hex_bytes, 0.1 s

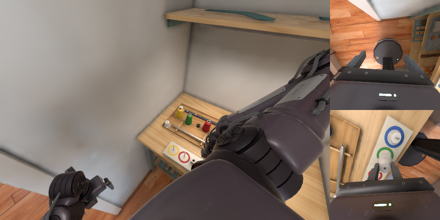R 221 646 255, 0 100 0, -6 0 -100, 34. L -277 604 88, 0 100 0, 73 0 68, 110. Base. Head -43 45. Camera 1585, 0 71 70, 100 0 0

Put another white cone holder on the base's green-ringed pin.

7FE80080E800800800C34800800800800800800000800800800800800
